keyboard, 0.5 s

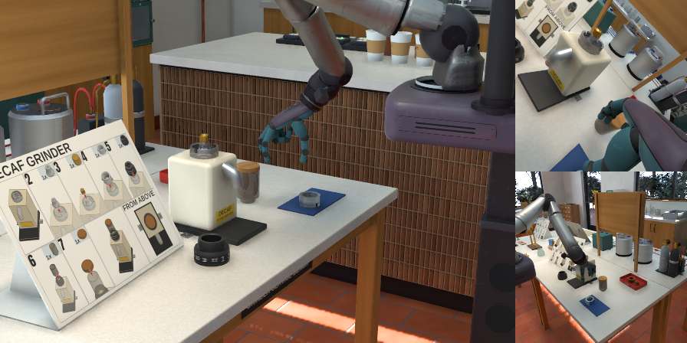R 69 539 1831, 1 100 0, -99 1 12, 70, tips 15 4 124, 24 89 125, 6 89 125, -10 40 66, -22 39 60. Base. Camera 675, 0 30 95, 100 -1 0

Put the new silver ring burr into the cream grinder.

> d47 f57 w27 e2 x1
